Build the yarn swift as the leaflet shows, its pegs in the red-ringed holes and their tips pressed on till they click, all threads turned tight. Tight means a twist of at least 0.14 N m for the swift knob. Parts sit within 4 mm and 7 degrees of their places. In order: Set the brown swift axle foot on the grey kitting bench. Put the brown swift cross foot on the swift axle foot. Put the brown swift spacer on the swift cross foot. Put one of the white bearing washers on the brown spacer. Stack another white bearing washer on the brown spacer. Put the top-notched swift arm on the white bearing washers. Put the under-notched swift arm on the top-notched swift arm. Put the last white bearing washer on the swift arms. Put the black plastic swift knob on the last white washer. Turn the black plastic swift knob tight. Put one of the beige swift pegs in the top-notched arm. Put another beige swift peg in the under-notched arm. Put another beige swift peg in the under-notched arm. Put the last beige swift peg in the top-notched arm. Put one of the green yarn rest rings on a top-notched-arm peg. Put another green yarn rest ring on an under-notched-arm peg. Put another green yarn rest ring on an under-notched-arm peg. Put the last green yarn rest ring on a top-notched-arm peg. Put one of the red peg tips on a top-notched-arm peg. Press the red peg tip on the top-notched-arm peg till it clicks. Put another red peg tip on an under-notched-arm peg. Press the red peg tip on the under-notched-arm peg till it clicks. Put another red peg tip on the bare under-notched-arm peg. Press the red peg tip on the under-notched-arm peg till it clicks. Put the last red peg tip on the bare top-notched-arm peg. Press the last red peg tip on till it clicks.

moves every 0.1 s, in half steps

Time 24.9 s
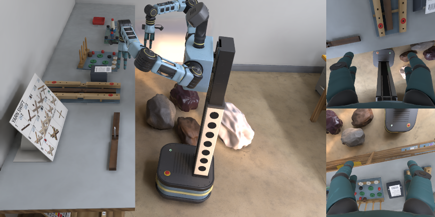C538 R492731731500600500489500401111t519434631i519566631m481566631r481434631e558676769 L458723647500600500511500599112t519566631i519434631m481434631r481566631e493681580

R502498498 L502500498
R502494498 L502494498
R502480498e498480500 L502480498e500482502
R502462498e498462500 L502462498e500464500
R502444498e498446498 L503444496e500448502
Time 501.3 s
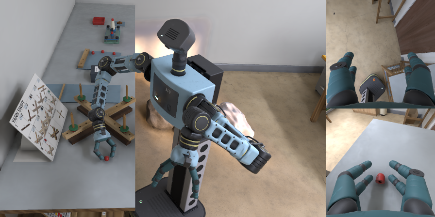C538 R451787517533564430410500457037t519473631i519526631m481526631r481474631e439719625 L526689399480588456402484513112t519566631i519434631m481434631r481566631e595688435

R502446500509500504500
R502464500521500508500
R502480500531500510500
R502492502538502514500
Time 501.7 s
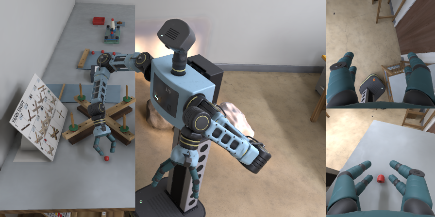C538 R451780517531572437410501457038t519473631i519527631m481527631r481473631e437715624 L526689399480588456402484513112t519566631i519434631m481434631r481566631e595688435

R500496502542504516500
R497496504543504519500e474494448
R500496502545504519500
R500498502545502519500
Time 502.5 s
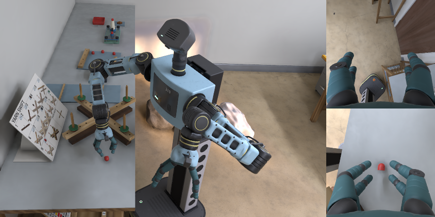C538 R450780518512597480408503461038t519473631i519527631m481527631r481473631e429715604 L526689399480588456402484513112t519566631i519434631m481434631r481566631e595688435

R502498502545502519500
R502498502545502519500
R502498502545502519500
R502498502543504519500
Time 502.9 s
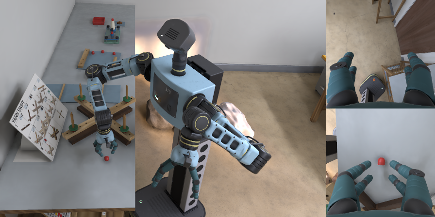C538 R450780519502600505407504463038t519473631i519527631m481527631r481473631e428715589 L526689399480588456402484513112t519566631i519434631m481434631r481566631e595688435

R500498502543502519500
R502500502543502519500
R502500502545502519500e518488408
R502500502545502519500e520476408
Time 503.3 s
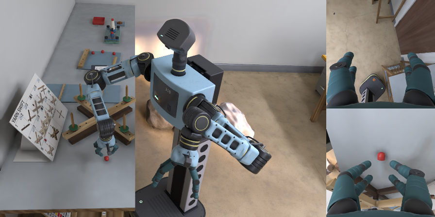C538 R450780520492595530406503465038t519473631i519527631m481527631r481473631e430714575 L526689399480588456402484513112t519566631i519434631m481434631r481566631e595688435

R499500504545502519500e527474405
R499500504543502519500e532474411
R499500504543504519500e540480410
R500500502541502518500e545482415
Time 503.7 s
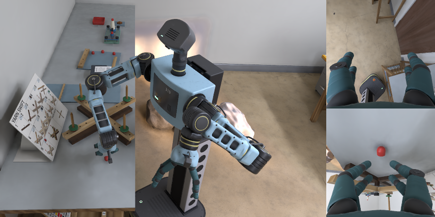C538 R450780520483582554406502467038t519473631i519527631m481527631r481473631e435710559 L526689399480588456402484513112t519566631i519434631m481434631r481566631e595688435

R500502502539502518500e548486424
R502504502532502514500
R502504502524502511500e538498452
hold
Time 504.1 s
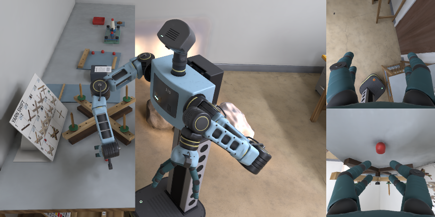C538 R449780521477568570405500469038t519473631i519527631m481527631r481473631e442709549 L526689399480588456402484513112t519566631i519434631m481434631r481566631e595689435

hold
R499500504
hold
hold
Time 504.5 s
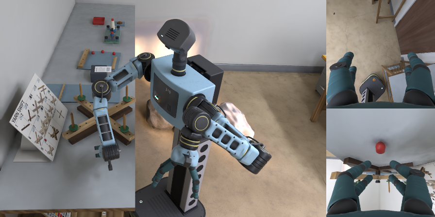C538 R449781521477566571405500469038t519473631i519527631m481527631r481473631e443709547 L526689399480588456402484513112t519566631i519434631m481434631r481566631e595688435

R499518506500498500500e508502491
R498536508500496500500e513504488
R498546508e517512485
R499544506
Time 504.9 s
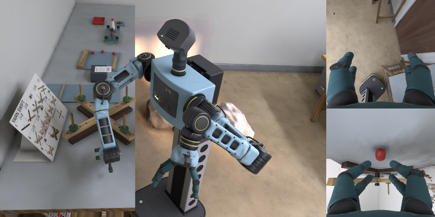C538 R449786522476566572405500468038t519473631i519527631m481527631r481473631e445709546 L526689399480588456402484513112t519566631i519434631m481434631r481566631e595688435

R499536504
R502528502
R502518502
hold
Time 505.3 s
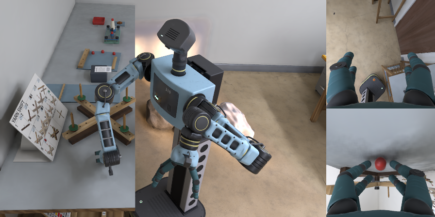C538 R449791522476566571405500467038t519473631i519527631m481527631r481473631e447712545 L526689399480588456402484513112t519566631i519434631m481434631r481566631e595688435

hold
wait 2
R502496502
R502496500t500505500i500494500m500495500r500505500
hold
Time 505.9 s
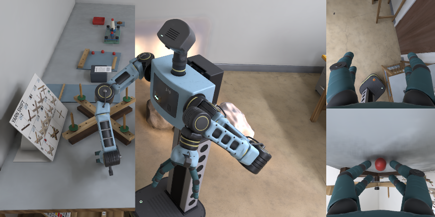C538 R449791522475566571406500467037t519473631i519527631m481526631r481474631e447712545 L526689399480588456402484513112t519566631i519434631m481434631r481566631e595688435

Rt500505500m500495500r500505500
Rt500505500i500494500m500495500r500505500
Rt500505500i500494500m500495500r500505500
Rt500505500i500494500m500495500r500505500
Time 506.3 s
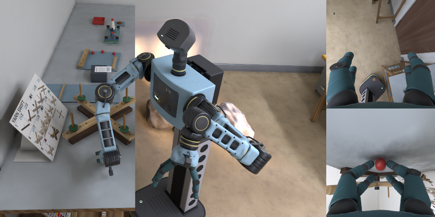C538 R449791521475566571406500467023t519480631i519519631m481520631r481480631e447712544 L526689399480588456402484513112t519566631i519434631m481434631r481566631e595688435

Rt500505500i500494500m500495500r500505500
Rt500501500i500499500m500495500r500505500
Ri500499499m500495500r500505500
Rm500495500r500505500
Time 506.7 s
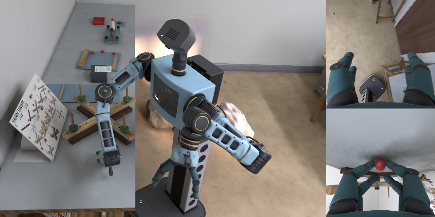C538 R449790521475566571406500467020t519482632i519518632m481515631r481485631e447712544 L526689399480588456402484513112t519566631i519434631m481434631r481566631e595688435

Rm500495500r500505500
Rm500495500r500505500
Rm500495500r500505500
Rm500495500r500505500
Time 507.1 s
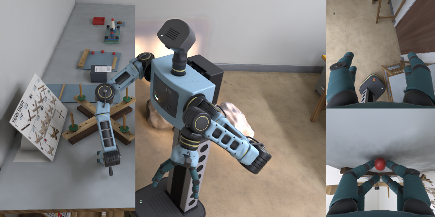C538 R449791521475566571406500467020t519481632i519518631m481509631r481491631e447712544 L526689399480588456402484513112t519566631i519434631m481434631r481566631e595688435

Rm500495500r500505500
Rt500504499i500495499m500497499r500503499
Rt500507498i500491497m500494497r500506497
Rt500505498i500494498m500497497r500503497
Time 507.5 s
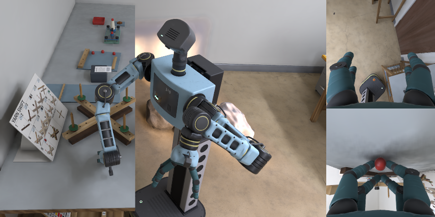C538 R449791521475566571406500467019t519482631i519518631m481507631r481493631e447712544 L526689399480588456402484513112t519566631i519434631m481434631r481566631e595688435

Rt500505499i500493498m500496498r500504498
hold
Ri500492498
Rm500495498r500505498
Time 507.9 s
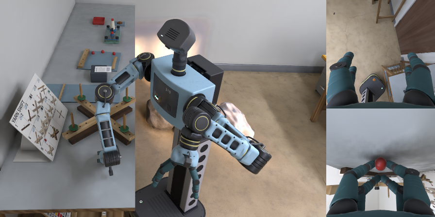C538 R449791521475566571406500467018t519483632i519518631m481506631r481494631e447712544 L526689399480588456402484513112t519566631i519434631m481434631r481566631e595688435

hold
Rt500505498
hold
Ri500491497
hold
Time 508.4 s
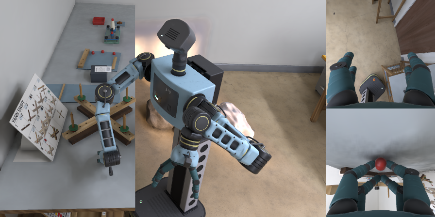C538 R449791521475566571406500467018t519483631i519518632m481506631r481494631e447712544 L526689399480588456402484513112t519566631i519434631m481434631r481566631e595688435

hold
Rm500494498r500506498
hold
hold
Rm500494497r500506497
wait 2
R500486502
R500472502
R499452504498500500500
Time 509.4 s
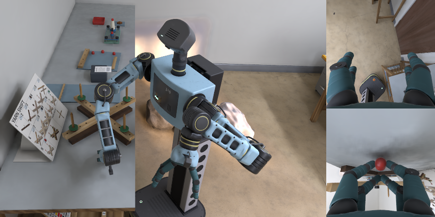C538 R449788521475566571406500467018t519483631i519518631m481506630r481494630e446711545 L526689399480588456402484513112t519566631i519434631m481434631r481566631e595688435

R495436507494500499500e471448513
R485426515484502499500e456420528
R477424522472506497500
R469432531462508497500
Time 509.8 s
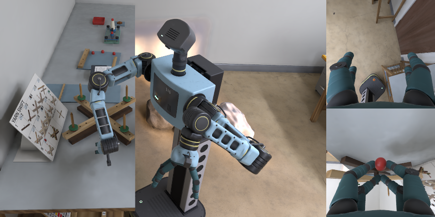C538 R447777523477573564405498468018t519483631i519518631m481506630r481494630e439700549 L526689399479588457402484513112t519566631i519434631m481434631r481566631e595688435

R464442536456508495500
R462450537452508495500
R462454535452508495500
R464456536452508495500e459470635
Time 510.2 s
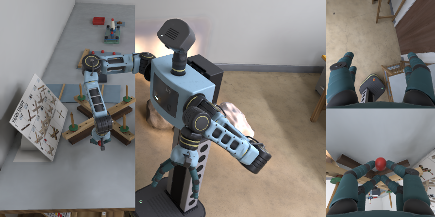C538 R440769528481589542404492474018t519483631i519518631m481506630r481494630e429688568 L526689399479588457402484513112t519566631i519434631m481434631r481566631e596688435

R464456536453508493500
R462456537452508495500
R460456537452508495500
R460458537452508495500
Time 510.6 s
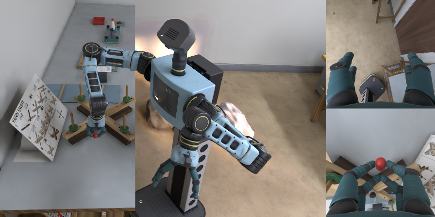C538 R434762533486598516402489481018t519483631i519518631m481506630r481494630e425685592 L526689399479588457402484513112t519566631i519434631m481434631r481566631e596688435

R462458537450508494500
R462460537450508494500
R462460537452508495500
R462460537452508495500
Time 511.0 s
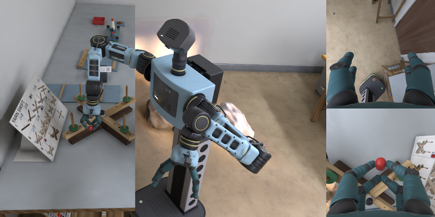C538 R428755538489599489401488489018t519483631i519518631m481506630r481494630e430686617 L526689399479588457402484513112t519566631i519434631m481434631r481566631e596688435

R460460537452508495500
R460460537452510497500
R460460537450510496500
R462460537450508496500
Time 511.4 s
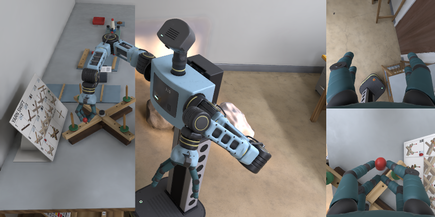C538 R421748544491592462401489497018t519483631i519518631m481506630r481494630e442691637 L526689399479588457402484513112t519566631i519434631m481434631r481566631e595688435

R462460537450508494500i500490496
R462460535452508495500
R462462535452508495500
R462462535450508496500
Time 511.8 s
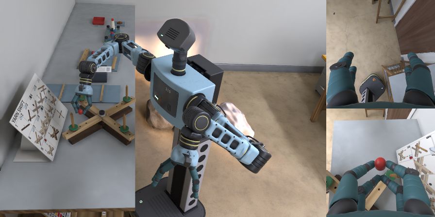C538 R415741549492578438400492504018t519483631i519517631m481506630r481494630e455695649 L526689399480588456402484513112t519566631i519434631m481434631r481566631e595688435

R462464535450508496500e566532536
R463466533452508497500e556530527
R465474532454508495500e545528519
R473500525466506497500e532524512
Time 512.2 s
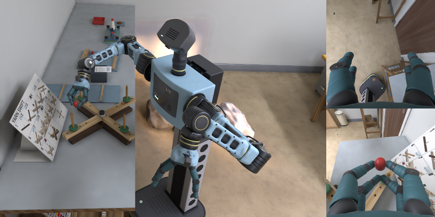C538 R409736554490559420401497510018t519483631i519517631m481506630r481494630e465700654 L526689399480588456402484513112t519566631i519434631m481434631r481566631e595689435

R482524517476504497500e517516505
R492528509488502500500
hold
hold
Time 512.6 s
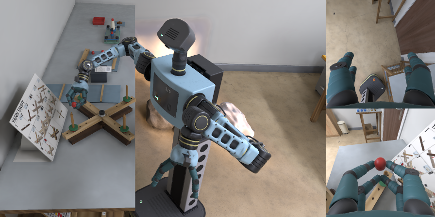C538 R407740555489553416401498511018t519483631i519517631m481506630r481494630e467702654 L526689399480588456402484513112t519566631i519434631m481434631r481566631e595688435

hold
hold
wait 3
R502498498
hold
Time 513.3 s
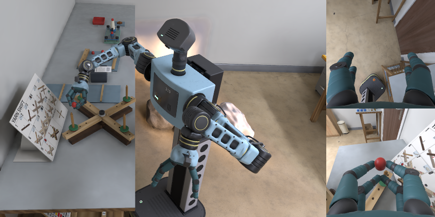C538 R407740555489553416401498511018t519483631i519517631m481506630r481494630e467702654 L526689399480588456402484513112t519566631i519434631m481434631r481566631e595688435

hold
hold
hold
R484506499
R470514496500500498500
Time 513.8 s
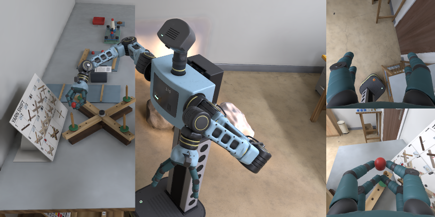C538 R406740554489553416401498511018t519483631i519517631m481506630r481494630e466701654 L526689399479588456402484513112t519566631i519434631m481434631r481566631e595688435

R470532496
R482546496
R494546501
R502536502
